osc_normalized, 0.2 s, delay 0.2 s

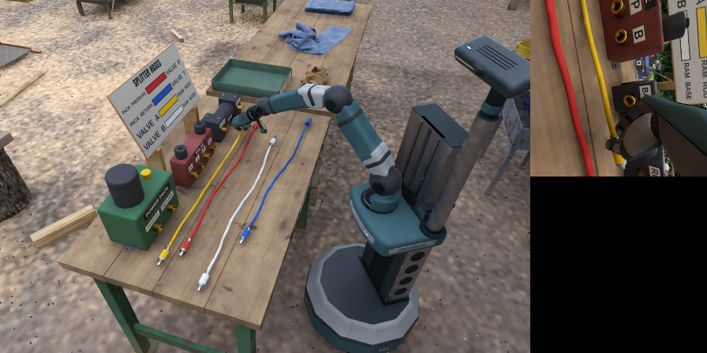R 479 -564 864, -17 -53 -83, 97 -25 -5, 1, tips 16 35 124, 16 58 125, 6 44 64. Base. Camera 715 839 1872, -18 -71 -68, -97 24 0

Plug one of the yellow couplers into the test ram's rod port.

[-0.101, -0.068, 0.034, -0.103, 0.272, 0.270, 1.00, 0.000, 0.000, 0.000, 0.000, 0.000, 0.000, 0.000, 0.000, 0.000, 0.000, 0.000, 0.000]
